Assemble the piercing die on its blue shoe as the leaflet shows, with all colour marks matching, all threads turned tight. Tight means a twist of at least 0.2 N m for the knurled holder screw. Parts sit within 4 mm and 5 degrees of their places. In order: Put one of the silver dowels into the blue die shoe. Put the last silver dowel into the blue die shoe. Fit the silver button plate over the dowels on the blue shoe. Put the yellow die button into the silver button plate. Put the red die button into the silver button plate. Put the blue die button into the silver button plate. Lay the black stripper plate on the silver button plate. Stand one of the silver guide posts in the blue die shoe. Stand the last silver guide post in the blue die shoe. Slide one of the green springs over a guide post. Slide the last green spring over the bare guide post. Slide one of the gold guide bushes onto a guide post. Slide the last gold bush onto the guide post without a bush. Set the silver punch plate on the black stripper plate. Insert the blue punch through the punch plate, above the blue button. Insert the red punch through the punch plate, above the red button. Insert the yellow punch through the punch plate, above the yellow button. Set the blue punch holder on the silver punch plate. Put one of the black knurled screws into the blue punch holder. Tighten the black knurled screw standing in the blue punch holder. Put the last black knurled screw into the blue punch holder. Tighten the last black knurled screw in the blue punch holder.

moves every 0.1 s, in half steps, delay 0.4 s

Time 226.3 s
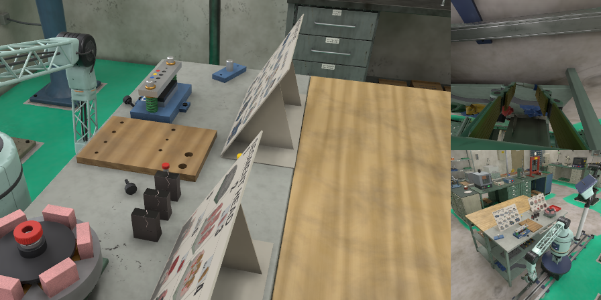C534 R416828602563572472542499591059e366650640

R498388515498502503500
R496386514498500503500
R496386514498500503500
R497388517498502503500
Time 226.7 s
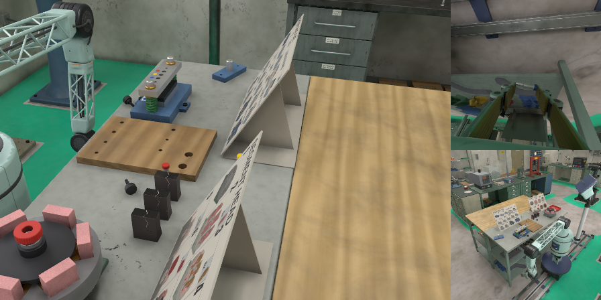C534 R415805605561575474541499591059e366624644

R498388515498502503500
R496386514498502503500
R496386514501500503500
R496386514501500503500
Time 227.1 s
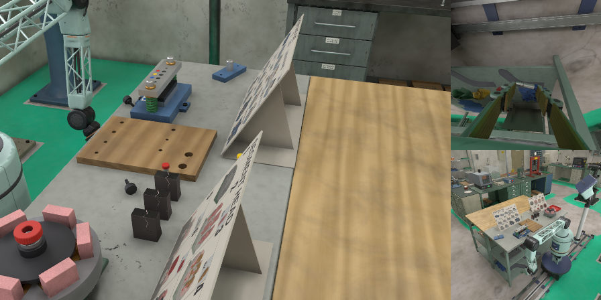C534 R413781609558578476540499592059e367598643

R497388512500500504500
R500386512498500503500
R499386509500498504500
R499386509500496507500
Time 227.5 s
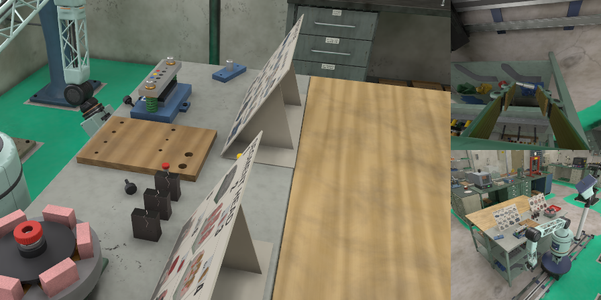C534 R412757612556580477540499592059e366572637

R497386508500496507500
R499386509500496507500
R499386506500496507500
R500388504502494508500
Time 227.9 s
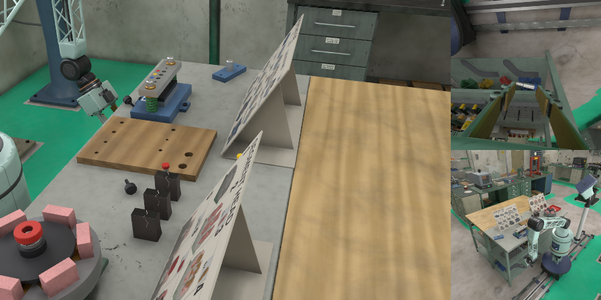C534 R411733614553582479538499593059e365546628

R500388504502494508500
R501386506502496508500
R501386506499496509500
R500386504499494509500
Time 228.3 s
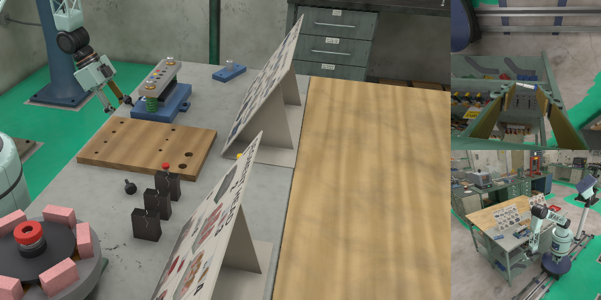C534 R411709616549585483534499594059e365520612

R499386506499494509500
R500386504500494507500
R501386506502494508500
R504386505501494510500
